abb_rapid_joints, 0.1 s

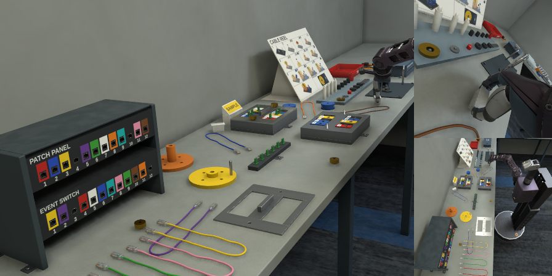R joints 80 90 -106 52 73 -45 60, 285 -753 24, 0 0 -100, 13 -99 0, 38, tips 13 16 104, 20 67 105, 6 67 104, -8 33 53, -18 33 48. Torso joints 640. Base. Camera 132 1207 529, 40 -86 -32, -91 -40 -8
MoveAbsJ [79.7,90.2,-106.3,51.8,73.0,-45.4,60.3], vmax, fine, tool0;
g_MoveTo 37.8;
Set_thumb [12.8,16.4,104.0];
Set_index [20.1,66.8,105.0];
Set_middle [5.6,66.7,104.4];
Set_ring [-8.4,33.2,53.4];
Set_little [-18.0,32.8,47.9];
Set_torso [639.7];
Set_base [0.0,0.0,0.0];

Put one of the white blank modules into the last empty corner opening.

MoveAbsJ [79.7,90.2,-106.2,52.0,72.8,-45.4,60.5], vmax, fine, tool0;
g_MoveTo 22.1;
Set_thumb [14.8,41.4,97.0];
Set_index [18.1,47.8,102.0];
Set_middle [4.4,52.0,100.7];
Set_ring [-8.4,33.3,52.1];
Set_little [-17.1,33.8,46.4];
Set_base [0.1,0.0,0.0];
